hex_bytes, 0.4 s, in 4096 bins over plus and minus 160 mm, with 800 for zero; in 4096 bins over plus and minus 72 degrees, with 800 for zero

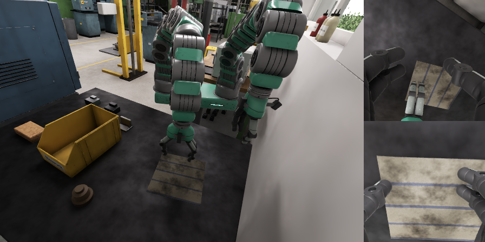R 31 475 425, -1 100 -1, 99 1 -12, 79, tips 0 -49 145, 12 47 147, -12 48 147. L 232 337 411, 0 100 0, 3 0 -100, 45, tips 0 32 146, 12 -31 147, -12 -31 147. Camera 512, 6 59 80, 99 -10 0

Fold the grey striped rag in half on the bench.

71472F76180081149394D80086380180079F8008007978005AE8D59DD803800864A31800800800800800800800800800
